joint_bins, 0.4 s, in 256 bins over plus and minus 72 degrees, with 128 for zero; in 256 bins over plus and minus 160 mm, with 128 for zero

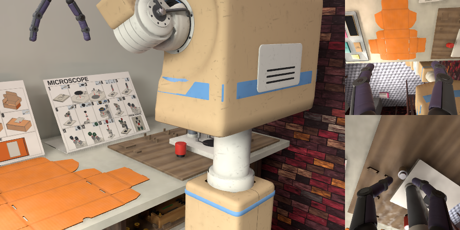R joints 98 30 -123 72 -63 14 -74, 465 -330 95, 0 0 -100, -89 -46 0, 43, tips 0 -30 146, 0 29 147. L joints 159 25 -135 98 -79 56 -127, 351 291 438, 0 0 -100, 0 -100 0, 126, tips 0 75 146, 0 -74 147. Torso joints 532. Base. Camera -500 713 452, 70 -68 -24, -70 -72 1

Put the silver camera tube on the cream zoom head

121 126 127 125 133 124 127 87 128 128 128 128 128 128 128 128 128 128 128 128 128 255 128 128 128 128 128 128 128 128 128 128
